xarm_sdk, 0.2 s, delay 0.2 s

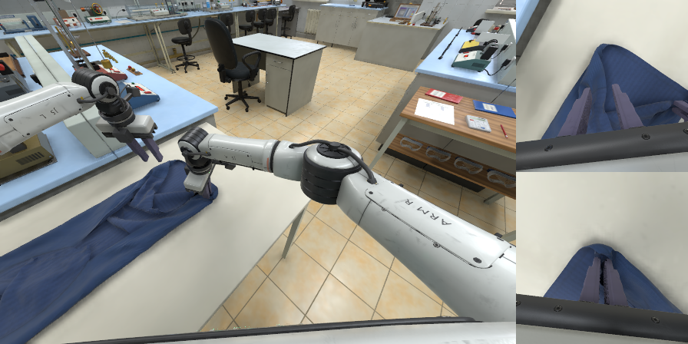R 516 160 822, 14 13 -98, -96 25 -10, 8. L 607 340 923, 17 3 -99, -4 -100 -4, 38. Base. Head -3 48. Camera 149 -4 1334, 67 -4 -74, -5 -100 0
right.set_servo_cartesian([515.9, 160.0, 822.2, -174.2, 9.3, -103.5])
right.set_gripper_position(50)
left.set_servo_cartesian([606.8, 339.6, 923.1, -177.7, -9.4, -2.7])
left.set_gripper_position(250)
base.move(0.0, 0.0, 0.0)
head.move(-3.1, 48.0)

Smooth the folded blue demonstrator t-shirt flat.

right.set_servo_cartesian([512.7, 160.2, 822.2, -174.1, 9.2, -103.5])
right.set_gripper_position(17)
